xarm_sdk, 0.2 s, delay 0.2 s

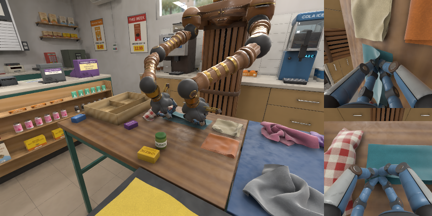R 665 -106 33, -65 1 -76, 54 71 -45, 2, tips 0 -12 175, 16 -2 172, 1 10 173, -10 1 173. L 665 93 37, -64 0 -76, 54 71 -46, 0, tips 0 11 182, 11 0 184, 0 -9 183, -12 3 184. Base. Camera 1377 333 391, -77 -53 -36, -56 83 -2
right.set_servo_cartesian([664.8, -106.3, 33.0, -149.3, -27.6, 127.2])
right.set_gripper_position(9)
right.move_thumb(0.0, -11.9, 174.7)
right.move_index(15.7, -1.8, 171.6)
right.move_middle(1.2, 9.9, 173.1)
right.move_ring(-10.1, 0.7, 173.4)
left.set_servo_cartesian([664.6, 93.0, 36.6, -149.1, -27.0, 127.6])
left.set_gripper_position(2)
left.move_thumb(0.0, 11.4, 182.2)
left.move_index(11.3, -0.2, 183.6)
left.move_middle(0.4, -8.6, 183.2)
left.move_ring(-11.8, 3.2, 184.2)
base.move(0.0, 0.0, 0.0)

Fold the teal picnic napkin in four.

right.set_servo_cartesian([666.2, -106.4, 29.2, -149.4, -27.1, 127.8])
right.set_gripper_position(0)
right.move_thumb(0.0, -3.9, 170.7)
right.move_index(10.5, -0.2, 168.7)
right.move_middle(0.1, -0.1, 166.4)
right.move_ring(1.9, -0.3, 166.4)
left.set_servo_cartesian([666.5, 92.8, 33.4, -149.7, -27.0, 127.7])
left.set_gripper_position(0)
left.move_thumb(0.0, -3.6, 174.2)
left.move_index(-7.8, -0.1, 173.5)
left.move_middle(0.5, 10.5, 174.1)
left.move_ring(8.4, 0.2, 174.3)
base.move(0.0, 0.1, 0.0)
